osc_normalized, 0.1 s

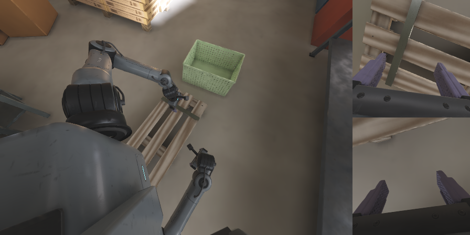R 312 47 343, 3 13 -99, 84 53 9, 94. L 327 433 342, 24 1 -97, -67 -72 -17, 94. Base. Camera 179 54 1125, 12 34 -93, 94 -34 0

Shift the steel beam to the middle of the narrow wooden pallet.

[0.000, 0.000, 0.000, 0.000, 0.000, 0.000, -1.00, 0.000, 0.000, 0.000, 0.000, 0.000, 0.000, -1.00, -0.001, 0.019, -0.019]
